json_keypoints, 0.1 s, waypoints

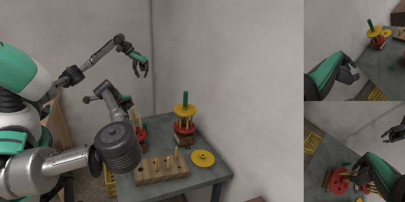R 462 94 195, 28 -13 -95, 45 89 1, 9, tips 14 26 125, 16 57 125, 6 44 69, -10 40 64, -22 39 58. L 617 284 306, 0 0 -100, -89 46 0, 9, tips 15 -29 124, 16 -64 126, 7 -43 74, -10 -40 66, -21 -39 60. Base. Camera 296 -659 687, 32 81 -48, 92 -39 -4
{"right": {"points": [428.9, 110.2, 309.7, 455.6, 81.5, 195.4, 468.6, 107.4, 195.6], "thumb": [14.5, 26.5, 125.2], "index": [16.0, 56.7, 125.2], "middle": [6.0, 44.0, 68.5], "ring": [-10.2, 40.1, 63.8], "little": [-21.5, 39.4, 57.6]}, "left": {"points": [617.0, 283.9, 426.1, 604.3, 290.4, 306.1, 630.2, 276.9, 306.2], "thumb": [15.0, -29.3, 124.4], "index": [15.5, -63.7, 125.7], "middle": [6.6, -43.3, 73.8], "ring": [-9.7, -40.4, 65.8], "little": [-21.5, -38.8, 59.6]}, "base": [0.0, 0.0, 0.000]}

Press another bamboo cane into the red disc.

{"right": {"points": [426.4, 110.8, 329.0, 452.2, 80.3, 214.6, 466.9, 109.4, 214.8], "thumb": [14.6, 26.4, 125.2], "index": [14.5, 62.9, 125.2], "middle": [5.9, 44.0, 69.9], "ring": [-10.3, 40.2, 63.6], "little": [-20.9, 39.4, 57.7]}, "left": {"points": [617.8, 284.3, 425.0, 605.0, 290.8, 304.9, 630.9, 277.3, 305.0], "thumb": [15.1, -29.2, 124.8], "index": [14.8, -64.9, 125.5], "middle": [6.4, -43.7, 74.0], "ring": [-9.9, -40.5, 65.8], "little": [-21.1, -38.8, 59.5]}, "base": [0.4, -0.5, 0.000]}
